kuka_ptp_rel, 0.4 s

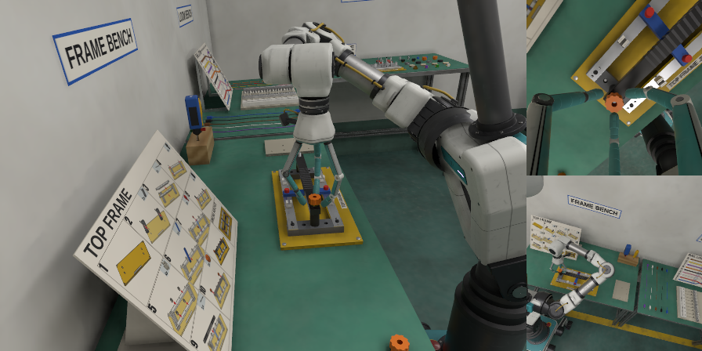R joints 141 35 -96 119 -61 89 62, 420 -44 88, 0 0 -100, -94 -35 0, 38, tips 0 -26 199, 22 13 199, -22 13 199. Torso joints 124. Base. Camera 447 650 510, 11 -88 -46, -99 -8 -7

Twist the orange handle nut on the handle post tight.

PTP_REL {A1 -6.35, A2 -0.25, A3 6.61, A4 -0.26, A5 -2.59, A6 4.32, A7 -43.63}
GRIP(38.5)
SET_torso({t1 1.2})
